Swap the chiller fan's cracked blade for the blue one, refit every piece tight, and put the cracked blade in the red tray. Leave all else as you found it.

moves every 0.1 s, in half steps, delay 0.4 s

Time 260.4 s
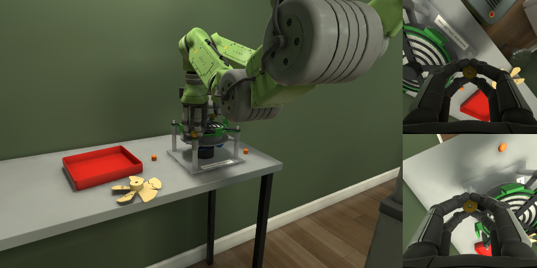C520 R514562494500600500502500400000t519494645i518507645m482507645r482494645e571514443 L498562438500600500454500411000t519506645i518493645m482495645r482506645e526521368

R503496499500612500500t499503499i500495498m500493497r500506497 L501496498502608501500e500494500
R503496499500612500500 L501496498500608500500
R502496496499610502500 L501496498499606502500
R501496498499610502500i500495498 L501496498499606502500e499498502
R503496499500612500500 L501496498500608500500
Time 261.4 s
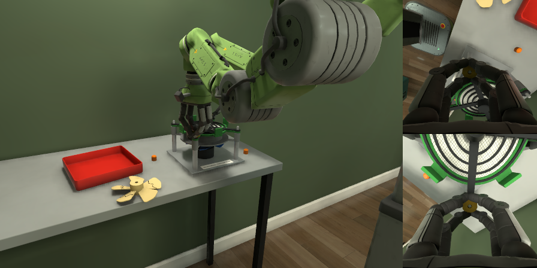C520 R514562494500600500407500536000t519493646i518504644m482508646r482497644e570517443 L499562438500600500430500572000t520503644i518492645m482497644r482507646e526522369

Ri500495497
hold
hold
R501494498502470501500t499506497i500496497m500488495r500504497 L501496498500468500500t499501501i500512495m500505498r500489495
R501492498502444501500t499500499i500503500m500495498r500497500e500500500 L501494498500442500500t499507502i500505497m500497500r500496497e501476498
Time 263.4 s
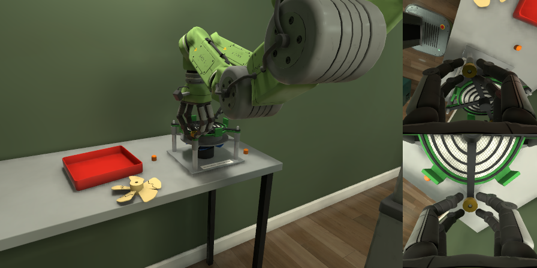C520 R514562493500600500402500522022t518481647i518519647m482519646r482481647e570517444 L498562438500600500420500561022t519519647i518481647m482480647r482519647e526519368

R542466482502492501500 L471468518
R570484472500486500500 L447480535m500498500
R592500464498480499500 L428492549
R600522461498480499500 L418502557
R595544463499482497500 L418514557
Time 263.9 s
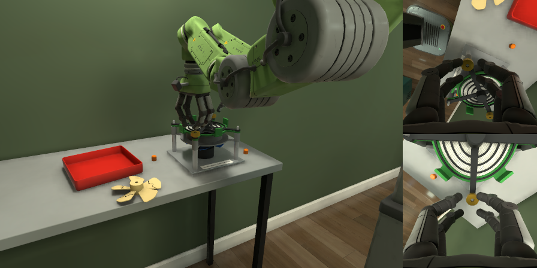C520 R517553492499600501402499519028t518478647i518522647m482522647r482478647e572517443 L495554440500600500420500561028t519522647i518478647m482478647r482522647e524513371

R577568469499490497500 L422532553
R559586477 L427550548
R541600484 L439568540
R524600488 L452582532
R514584493 L468592520
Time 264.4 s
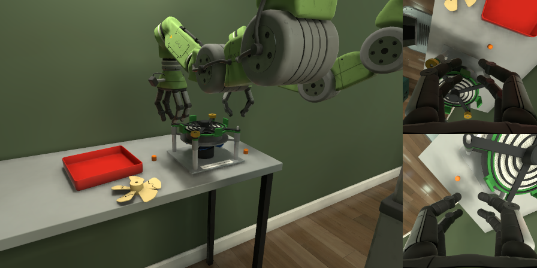C520 R540561483499600501400499505030t518477647i518523647m482523647r482477647e590526431 L476556454501600499421501561030t519523647i518477647m482477647r482523647e512510388

R508560497 L480592511
R503530497 L492578503
R502510496 L500556500
L503530499
hold
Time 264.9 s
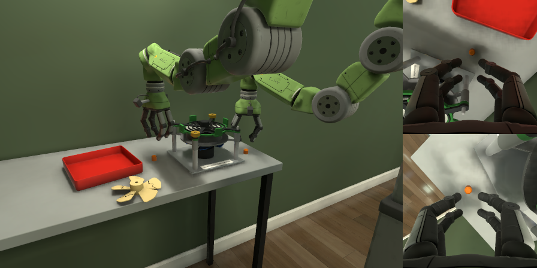C520 R546583481500600500400500505030t518477647i518523647m482523647r482477647e596536425 L464577461501600499420501561030t519523647i518477647m482477647r482523647e504513396

hold
hold
L501498498
hold
R501496498 L499496497
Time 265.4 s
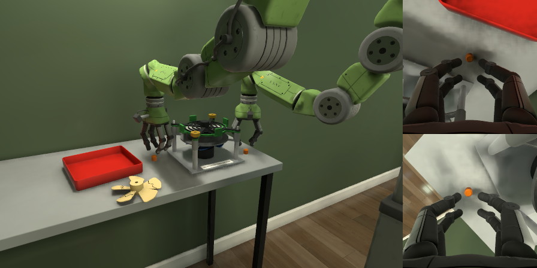C520 R546585481500600500400500505030t518477647i518523647m482523647r482477647e597536424 L464585462500600500420500561030t519523647i518477647m482477647r482523647e504515396

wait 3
R504518502 L505516498
R506534502 L505534498
R506538500 L505536498
R502526501t500503500i500497500m500497500r500503500 L502524501t500497500i500503500m500503500r500496500
R501514498t500509500i500491500m500492500r500509500 L502514501t500495500i500505500m500505500r500494500
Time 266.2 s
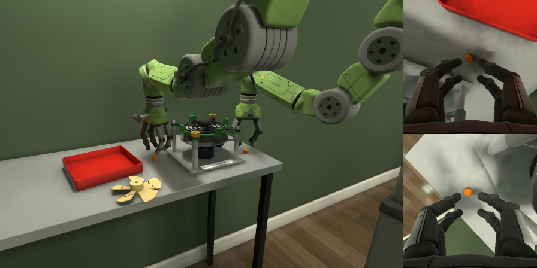C520 R545584481500600500400500505030t518477647i518523647m482523647r482477647e597537424 L464585462500600500420500561030t519523647i518477647m482477647r482523647e504515396

R501506498t500512500i500488500m500488500r500512500 Li500505500
Rt500502499i500497499m500497499r500503499 L501500498t500495500i500505500m500505500r500494500
Rt500506498i500491497m500491497r500509497 Lt500495500i500505500m500505500r500494500
Rt500510495i500484493m500486494r500514494 Lt500495500i500505500m500505500r500494500
Rt500515494i500481492m500482492r500518492 Lt500495500i500506500m500505500r500494500
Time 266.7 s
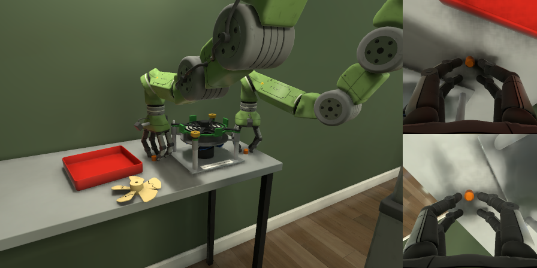C520 R546592482500600500400500505020t518482647i518519647m482519647r482481647e597537424 L464592462500600500421500561024t519520647i518480647m482480647r482519647e504516396

Rt500513494m500487494r500513494 Lt500501500i500501500m500505500
Rt500514494i500481492m500490495r500510495 Lt500495498i500509497m500506498r500493497
Lt500489495i500516492m500512494r500487493
Lt500484493i500521490m500516491r500483490
R501496498 L502496496r500487493
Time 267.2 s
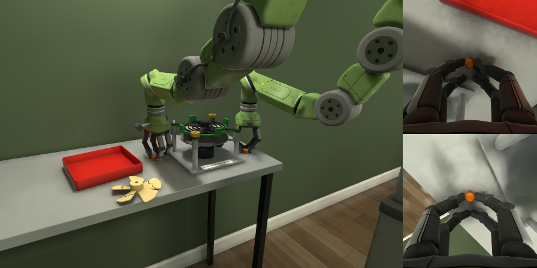C520 R546592481500600500400500505012t518486646i518514646m482506643r482494643e598537424 L464592462500600500421500561015t519515647i518484648m482488647r482511647e504516396

R503486499 L502484496m500513494r500487494
R501470498 L503470499i500520491
R501442498 L502442501t500485494
R498418495500498500500 L503418499t500489496i500514495m500507497r500493497
R496402490 L504400500t500491497i500512496m500505498r500495498
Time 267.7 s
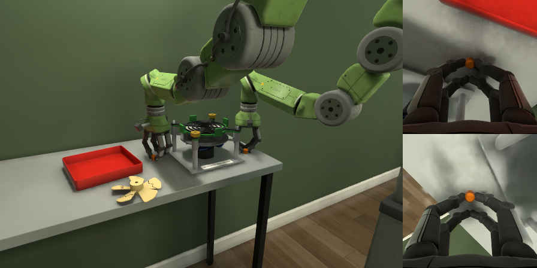C520 R546592481500600500400500505012t518486646i518514646m482506643r482494643e598537424 L464592461500600500421500561012t519514646i518486646m482493644r482504643e504516396

R492398482 L507396503t500489496i500514495m500507497r500493497
R483402472 L511396509t500488495i500517493m500509496r500491496
R474412457 L516404513t500487495i500519492m500511495r500489495
R463434442 L526430521t500485494i500521491m500513494r500487494
R460460430 L535458530
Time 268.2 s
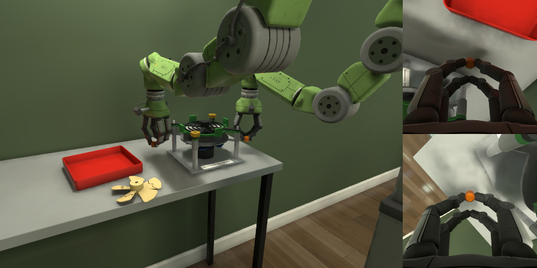C520 R545574480500600501400500504012t518486646i518514646m482506643r482494643e595533425 L465574462500600500420499561013t519514647i518485647m482493644r482505644e505512395

R463480437 L550482542t500490496i500515494m500507497r500493497
R471492454 L558494554t500494497i500510496m500503499r500498499
R486498475e498494495 L554504548
Re500496500 L541506536m500503499
L523504518
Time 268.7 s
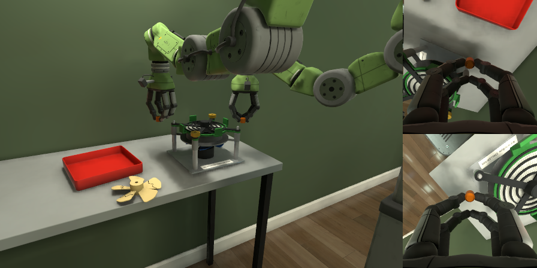C520 R537557467500600501400500504012t518486646i518514646m482506643r482494643e593522421 L471556467500600500420500561012t519513647i518485647m482493644r482504644e507504401

R501500498
L502498496
hold
hold
hold
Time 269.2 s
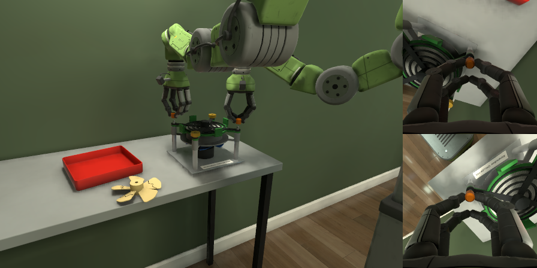C520 R535557463500600500400500504012t518486646i518514646m482506643r482494643e593522420 L481557477500600500420500561013t519514647i518485647m482492645r482505644e510502406

R503500499 L503502499
R503504499 L503506499
R501508498e501502503 L501508498
R501510498e502500501 L501508498
R501510498e502500501 L501508498
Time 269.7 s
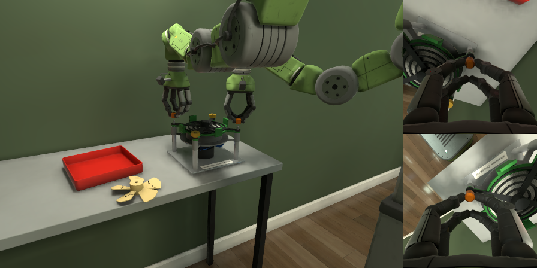C520 R534557463500600500400500504012t518486646i518514646m482506643r482494643e593522420 L481557477500600500420500561013t519514647i518485647m482492645r482505644e510502406

R501510498e502502501 L501508498
R501508498e502500501 L501508498
R501508498e502500501 L501508498
R503506499e501500503 L503506499
hold
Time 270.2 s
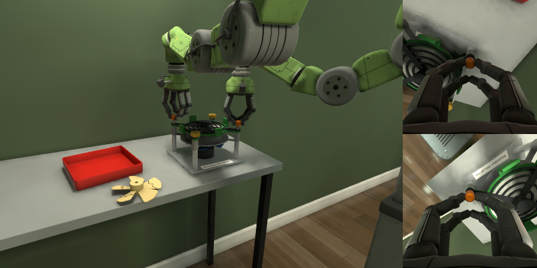C520 R534559463500600500400500504012t518486646i518514646m482506643r482494643e593522420 L481559477500600500421500561013t519514647i518485647m482492645r482505644e510503406

hold
R501498498
L501498498
Rt500507498i500490497m500495498r500505498 Lt500496499i500505498m500502499r500499499
Rt501500500i500499500m500499500r500501500 Lt500501500i500501500m500501500r500499500
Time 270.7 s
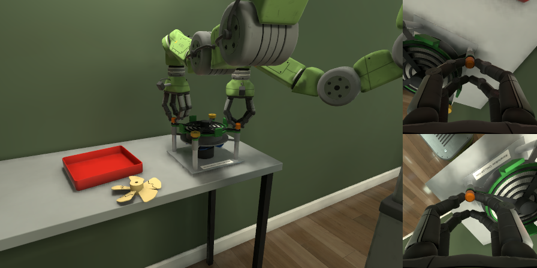C520 R534561463500600500400500504012t518486646i518514646m482506643r482494643e594522420 L481561477500600500420500561013t519514646i518485647m482492645r482505644e510503406

Rt500499500i500501500m500501500r500499500 Li500499500m500499500r500501500
Rt500499500i500501500m500502500r500498500 Lt500502500i500499500m500498500r500502500
Rt500498499i500502499r500498499 Lt500502500i500498500m500497500r500502500
Rt500497500i500502500m500503500r500497500 Lt500503500i500497500m500497500r500503500
Rt500496499i500504499m500503500r500497500 Lt500505500i500495500m500492501r500510501
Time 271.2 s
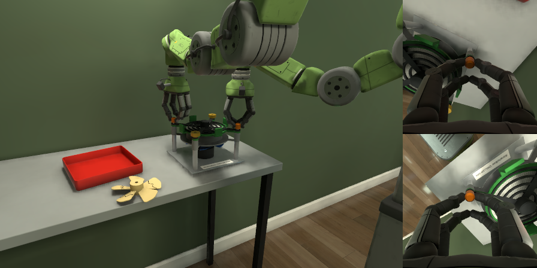C520 R534561463500600500400500504014t519485647i518516647m482507643r482494643e594522420 L481561477500600500420500561015t519515647i518484647m482492645r482506645e510503405

Rt500498500i500502500m500506501r500494501 Lt500503500i500497500m500491502r500511502
Rt500498500i500502500m500508502r500492502 Lr500510502
Rm500508503r500492503 Lm500495501r500506501
R501496498m500506503r500494503 L503496499
R501490498m500504502r500496502 L503490499r500502500
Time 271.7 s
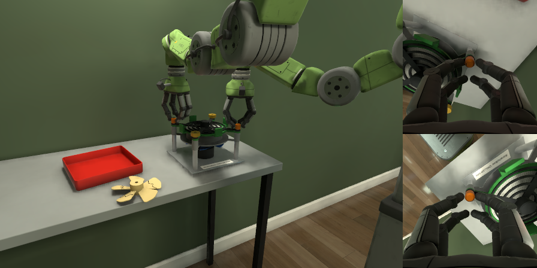C520 R534561463500600500400500504022t519481646i518519646m482510643r482490643e594522419 L481561477500600500420500561024t519520647i518480647m482486645r482512645e510503406

R501482498 L501482498
R503478499m500502500r500498500 L502478496
R499482497 L504480495
R493488497 L509486493
R484492498 L514494486
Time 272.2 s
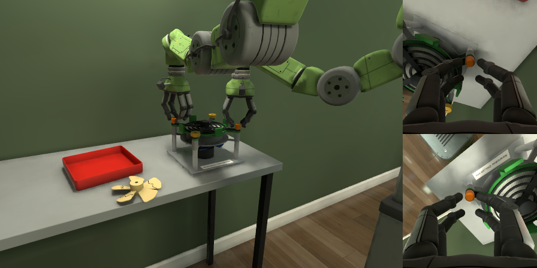C520 R534560463500600500400500504024t519480646i518520646m482519647r482481647e594521420 L481560477500600500421500561025t519520647i518479647m482480647r482520646e510503406

R478496500 L518496483
R478500500 L518500483
R486502498 L513502488
R494506498 L507506492
R499508497 L503508497
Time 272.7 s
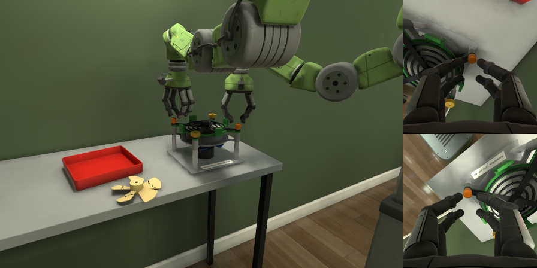C520 R532557463500600500400500504024t519480646i518520646m482520647r482480646e591519421 L483557475500600500420500561025t519520647i518479647m482480647r482520647e512503404

R501512498t500500501 L503512499
R501518498 L503518499
R503522499t500499501 L502524496
R502528501t500499501 L502528496
R500532500 L501530498t499501501
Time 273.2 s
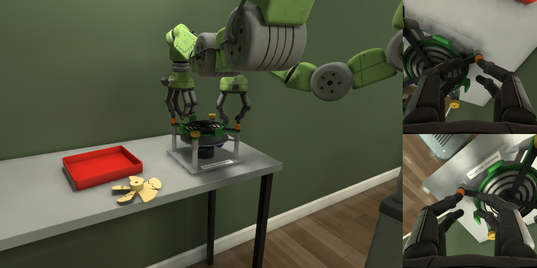C520 R529557463500600500400500504024t519480646i518520646m482520647r482480646e589520422 L485557474499600500420499561025t519520646i518479647m482480647r482520647e513504402

R500534500t500499502 L501534498
R500536500t500499503 L503536499e498518499
Rt500499504e520500487
hold
Rt500498504 Lt499502503
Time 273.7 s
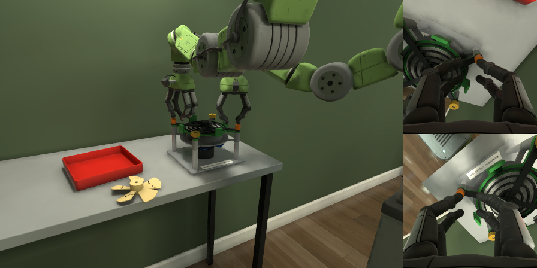C520 R529558463500600500400500504024t518480645i518520646m482520647r482480646e588520422 L485558474497600501420497561024t519520645i518479647m482480647r482520647e513505402

Rt500498504
R502530501 L503526499
R502514501t500498504 L503512499
R500498500 L503496499t500502503
R500482500 L500480500t500502502
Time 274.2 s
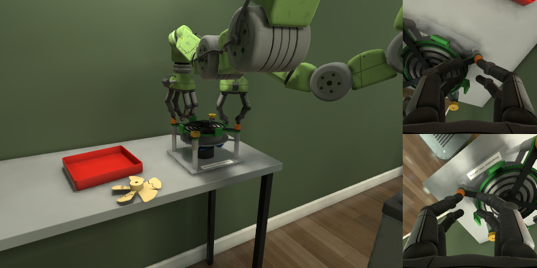C520 R529558463501600500400501504024t518480646i518520646m482520647r482480646e588520423 L485558474496600502420496560024t518520645i518479647m482480647r482520647e513506403

R510472506t500493501i500505500m500504500r500496500 L498468488t500507501i500496499m500495500r500505500
R526466517t500492498i500508500m500508500r500492500 L491464468t500505499
R546472530t500494497m500507500r500493500 L486474438t500503498r500504500
R564482550 L474484414t500500498i500498500
R573494564t500500499 L466494402t500499499
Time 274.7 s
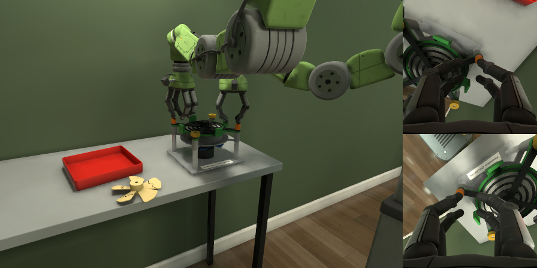C520 R529556463501600499400501504026t518478649i518520646m482520647r482480646e589518422 L484556474499600500420500561027t518522649i518479647m482480647r482520647e513504402

R576500572 L461498400
R576504574 L461504400
R575510569 L462508398
R565516557 L462512396
R547522539 L463516394
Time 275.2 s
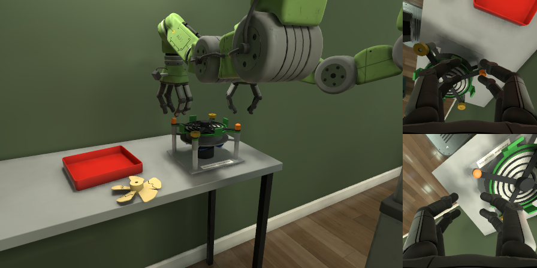C520 R543551475500600500400500504040t518472647i518528646m482528647r482472647e595515425 L478551456500600501420499561034t518525647i518475646m482475647r482525647e513508387

R527522519 L464526397
L465536401
R502502501 L466548408
L469560416
L477576430
